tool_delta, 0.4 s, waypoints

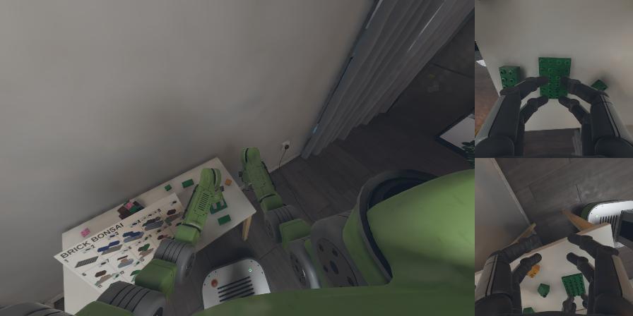R 56 843 438, -1 100 -1, 19 -1 -98, 44, tips 18 -30 147, 18 30 146, -18 30 147, -18 -30 147. L -109 859 341, 0 100 -1, -43 1 90, 17, tips 18 17 147, 18 -16 147, -18 -17 147, -18 16 147. Base. Camera 912, 0 81 59, 100 0 0

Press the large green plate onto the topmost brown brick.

R500500500500500500499t500499500i500500500m500500500r500500500 L501500530t500500500i500500500m500500500r500500500 B500500500
